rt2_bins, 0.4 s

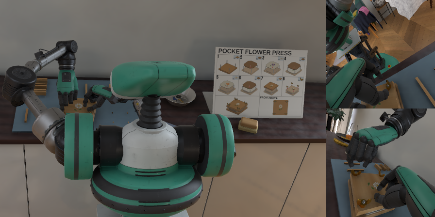R 544 162 71, 9 49 -87, 66 62 42, 0, tips 15 37 124, 16 58 125, 6 44 75, -10 40 66, -22 39 59. L 516 259 98, -1 2 -100, 100 4 -1, 17, tips 15 -25 124, 15 -69 125, 6 -44 74, -10 -40 66, -22 -38 59. Base. Camera -918 218 1184, 78 -19 -60, -15 -98 12

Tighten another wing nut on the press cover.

0 128 128 128 128 128 128 203 128 128 128 128 128 128 128 128 128 128 128 128 128 128 128 128 129 131 128 127 159 216 128 128 128 128 128 128 128 128 128 128 128 128 128 128 128 128 128 128
